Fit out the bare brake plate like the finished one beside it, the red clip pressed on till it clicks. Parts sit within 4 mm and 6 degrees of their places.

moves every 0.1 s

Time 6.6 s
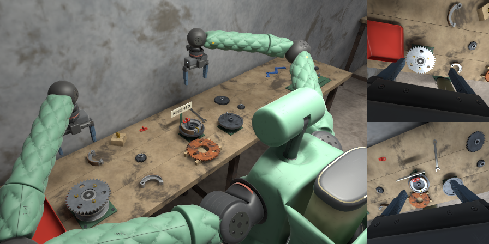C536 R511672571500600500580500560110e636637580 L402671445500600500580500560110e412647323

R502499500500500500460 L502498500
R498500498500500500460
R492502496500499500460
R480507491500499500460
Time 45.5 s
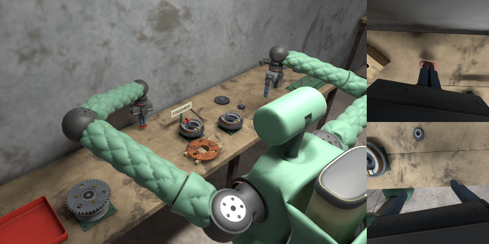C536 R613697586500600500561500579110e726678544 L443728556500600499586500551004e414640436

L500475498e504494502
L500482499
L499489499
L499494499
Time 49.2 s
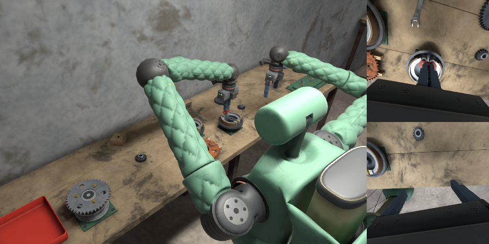C536 R613697586500600500561500579110e726678544 L553714568500600500575500566004e469618482

L499501500
L499505500
L499507499
L500507499
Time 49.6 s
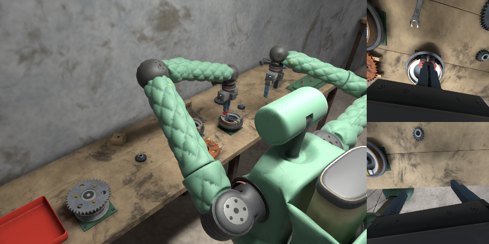C536 R613697586500600500561500579110e726678544 L553716569500600499575500566004e468620483

L500508499
L500510498
L499510498
L499514498
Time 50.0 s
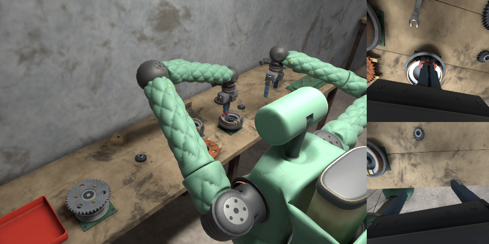C536 R613696586500600500561500579110e726678544 L553717569500600500575500566004e468621484

L499515499
L500513499
L500509499
L500504499e504503504
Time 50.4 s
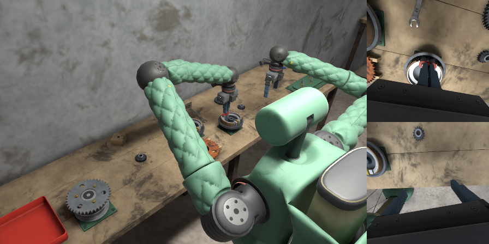C536 R613697586500600500561500579110e726678545 L553718569500600500575500566004e468622484

L500500499
L500497499
R500497498500500500500 L500496499
hold
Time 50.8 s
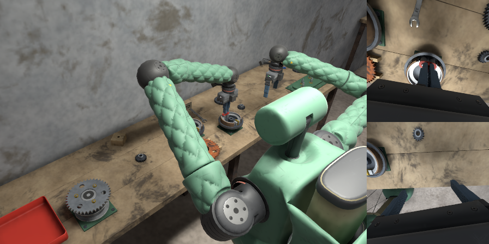C536 R613697587500600500561500579110e726678544 L553718569500600499575501566004e469620484

hold
hold
L500497499501500500516
L500498499
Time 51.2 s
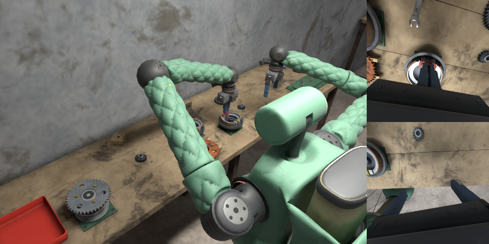C536 R613697586500600500561500579110e726678544 L553718569500600500575500566008e469620484

hold
hold
hold
L499498498
L499493498
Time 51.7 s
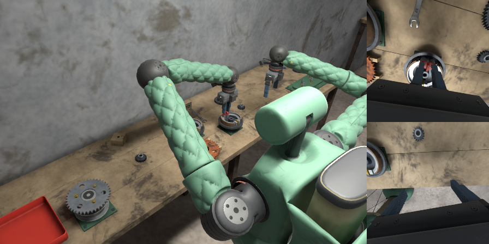C536 R613697586500600500561500579110e726677544 L553717569500600500575500566020e469620483

L500485498
L503472496
L505462494500500500540e505489496
L506459492500500500540e507486494
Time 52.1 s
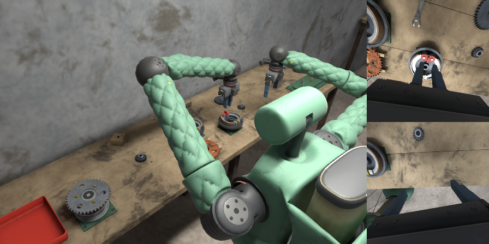C536 R613697586500600500561500579110e726677544 L554706568500600500575500566028e468616481

L507461491500500500540e507487495
L507468491500500500540e506491497
L505473492500500500540e506493499
L503483494500500500540e505498501
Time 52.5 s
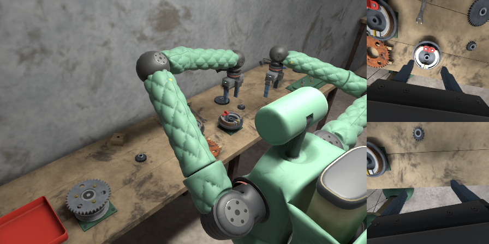C536 R613697586500600500561500579110e726678545 L557694565500600500575500566079e470609477

L502488496500500500540e504501503
L501494498500500500520e504504505
Le503505506
hold
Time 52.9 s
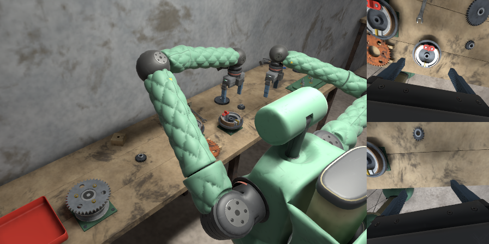C536 R613697586500600500561500579110e726678545 L557692564500600500575500566110e470608476

hold
L499499498
hold
hold
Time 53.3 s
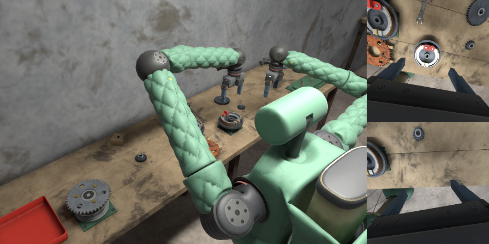C536 R613697586500600500561500579110e726678545 L557692564500600500575500566110e470608476

hold
hold
hold
hold
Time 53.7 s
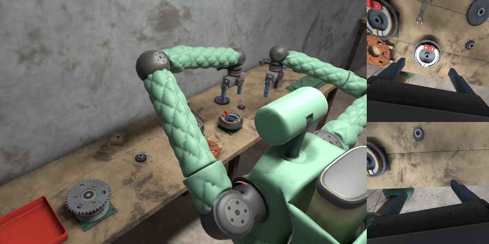C536 R613697586500600500561500579110e726678545 L557692564500600500575500566110e470608476

done
